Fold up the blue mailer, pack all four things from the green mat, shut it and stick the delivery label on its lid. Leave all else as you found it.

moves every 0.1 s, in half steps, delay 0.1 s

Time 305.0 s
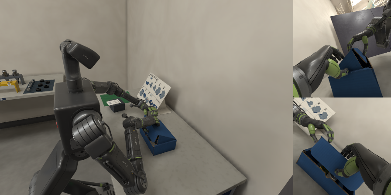C527 R516663456535588531567453558055t516511624i521582625m504581625r488578622l473580609e496666358 L517666487529547417461586534038t516479624i521427626m504425625r487430622l472428609e434627527

R499528498491500509500i500495500 Lt499509500i500494499m500496500r500490500l501491500
R499528498491500509500t499506500 Lt498511501i500497500l500495500
R499522498493500508500i500498501 Lt498512500i500498500
R501512497t499506500 Lt498513500
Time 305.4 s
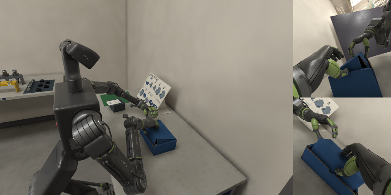C527 R515668456530592526569461561050t516514624i521578625m504580625r488576622l473578609e495666359 L517666487529546416461586534045t516480624i521420625m504420625r487420622l473418609e434627526

Rt499504500 Lt498514500
Rt499502500i500501500 Lt498515500
Rt499500500m500501500 Lt498515500
R500502496496502502500 Lt498516500
R497500495496500504500t500501500i500499500m500499500 Lt498517500
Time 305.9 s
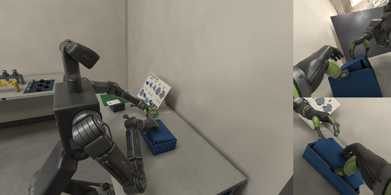C527 R515669455528593525570462561050t516514624i521579625m504580625r488576622l473578609e495666359 L517666487529546416461586534047t516482624i521420625m504420625r487420622l472418609e434627527

R494498492494500505500t500498500i500501500m500502500r500502500l500502500 Lt497518500
R493496490494500505500t500496500i500503500m500504500r500505500l500505500 Lt497518500
R492496488495500507500t500489500i500509500m500510500r500514500l500512500 Lt497519500
R493496490496500506500t500482500i500516500m500516500r500517500l500517497 Lt496519500
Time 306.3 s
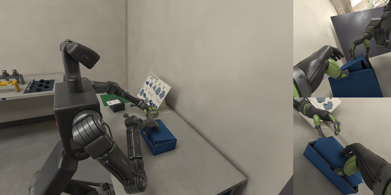C527 R514669454525595521571467562056t516512624i521584625m504584625r488579622l472582609e496666360 L517665487529546416461586534048t516483624i521420625m504420625r487420622l472418609e434627527

R494494492496500504500t500487500i499516499m500511500r500515499 Lt496520500
R494494492494500505500i500507499
R494494492494500505500t499499500i500499500 Lt496521499
R494494492496500506500r500501500
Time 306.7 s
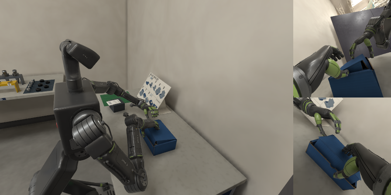C527 R513668452521596517572473563085t516497625i521599625m504596625r488596621l473595607e496665361 L517665487529546416462586534049t516484625i521420625m504420625r487420622l472418609e434627527

R494498492496500506500 L491498509503498501500t496522498
R492508493495500507500 L479476530507494501500t495522498
R491514495493500508500 L469462546512486501500
R488516495493500508500 L467458545517480498500t500496500e430446539
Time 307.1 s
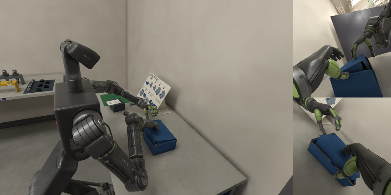C527 R511669451515598513574480564084t515498625i521597625m504597625r488597621l473595607e496666362 L514661493533550420459584536069t512504623i521420625m504420625r487420622l472418609e427622531

R486518494493500508500i500499500m500499501 L466466539522476500500t503485501
R488518493492500506500m500497501e504498500 L466470535522474500500t503484501
R490518494494500505500e502498499 L463474534522474500500
R492516493495500507500m500495500e497502499 L463476534522474500500
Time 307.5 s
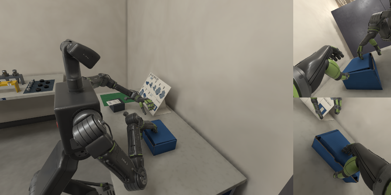C527 R509673450511599509574485565085t515498625i521596625m504599625r488597621l473596607e496666362 L508656501545560434453579540055t514489624i521420625m504420625r487420622l472418609e409612537

R492514493 L464476536522474500500
R495510494497500504500 L466478535522474500500
Rm501493501 L473482527518480500500
R498508496m501491502 L487490511509490500500
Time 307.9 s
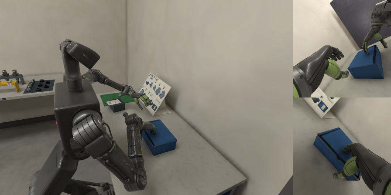C527 R508674450510599508575487565086t515498625i521596625m503601624r488597621l473596607e495666362 L501652509556570455444572542052t515487624i521420625m504420625r487420622l472418609e394606538

Rm501490502
Rm501489502
Rm501488501
L499498498
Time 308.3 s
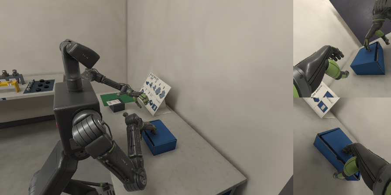C527 R508674450510599508575487565085t515498625i521596625m504600625r488597621l473596607e495666362 L500652510557571458443571542052t515487624i521420625m504420625r487420622l472418609e393606538

Rm500488501
R496508496m501487501
L500498496
Rm501486501
Rm501486501
Rm500485501
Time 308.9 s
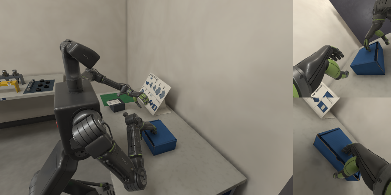C527 R508674450510599508575487565084t515498625i521596625m504598625r488597621l473596607e495666362 L500652510557571458443571542052t515487624i521420625m504420625r487420622l472418609e393606538

R496506496t500505500i500493501m500487501r500494500l500494502
R496494496t500511500i500487500m500486500r500488500l500489503
R499478494496498504500r500488500l500488502
R513452491497496504500t500510500i500490500m500488500r500488500l499491500
R526432485499494503500t500510500i500488500m500488500r500488500
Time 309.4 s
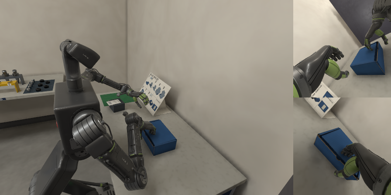C527 R508671449508599507574489566062t515508625i521584625m504584625r488585621l473582611e498664364 L500652510557571458443571542052t515487624i521420625m504420625r487420622l472418609e393606538

R533448481496484502500t500510500i500488500m500488500r500488500l499493499
R535474480494472501500t500509500i500495500m500495500r500495500l500497499
R535488480492466502500t500508500i500496500m500495500r500495500l500497500
R533490481493466504500t501507498i500494499m500497499l500497500
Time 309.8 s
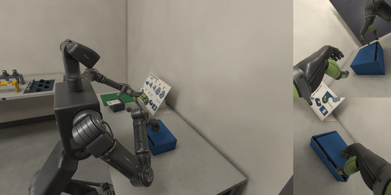C527 R515662446506600504564493577039t515519625i521573626m504573625r488573622l472575609e505659361 L500652510557571458443571542052t515487624i521420625m504420625r487420622l472418609e393606538

R533492481493466504500t500503500i500497500m500497500
R535494480495468503500t501509498i500495499m500497499
R535494480495468503500t501519495i500491498m500495499
R534494479494466501500t500499500i500502500m500501500
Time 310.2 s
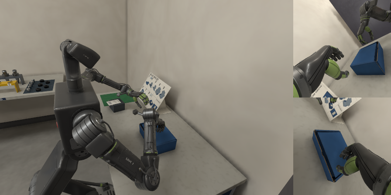C527 R522661442504600500543498590026t516527623i521567625m504569625r488570621l472572609e510653354 L500652510557571458443571542052t515487624i521420625m504420625r487420622l472418609e393606538

R532494480494466501500i500505501m500502501
R533494481493468504500t499488503
R535494480493468504500
R535494480495466503500
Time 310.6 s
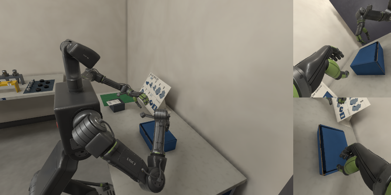C527 R531660438503600495515505599031t515524624i521570625m504570625r488570621l472572609e514648351 L500652510557571458443571542052t515487624i521420625m504420625r487420622l472418609e393606538

R535492480495466503500
R532492480494466501500
R532494480494466501500
R533494481493468504500
